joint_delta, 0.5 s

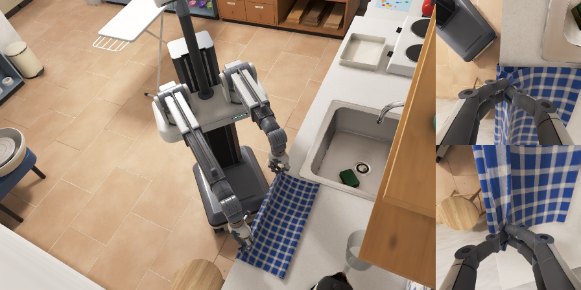R joints -7 92 267 0 -77 -37, 796 -78 988, 26 3 -97, 70 69 21, 0, tips 0 -10 145, 12 3 146, -12 4 148. L joints 2 94 48 -1 -94 -135, 519 188 989, 0 1 -100, 68 73 1, 0, tips 0 4 145, 12 -7 146, -12 -9 146. Torso joints 689. Camera 1329 -107 2336, -62 4 -78, 28 94 -17

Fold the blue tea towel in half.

R489524497508533522500t500531481i500478488m500475484 L525541523500457472500t500471481i500522489m500523487
